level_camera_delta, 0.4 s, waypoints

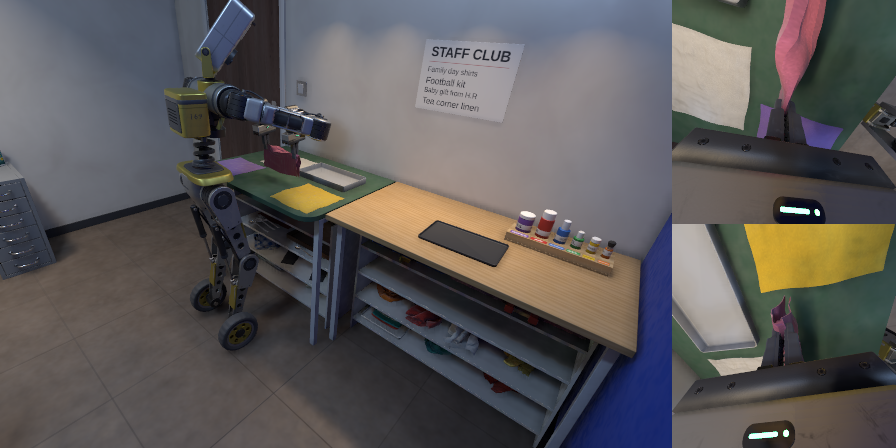R -168 494 1613, 8 99 9, -63 12 -77, 4. L -330 494 1747, 7 99 9, -63 12 -77, 3. Base. Camera 1451, 3 47 88, 100 -6 0

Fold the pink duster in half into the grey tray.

R571497525512501490501 L571497526512500490502 B500500500
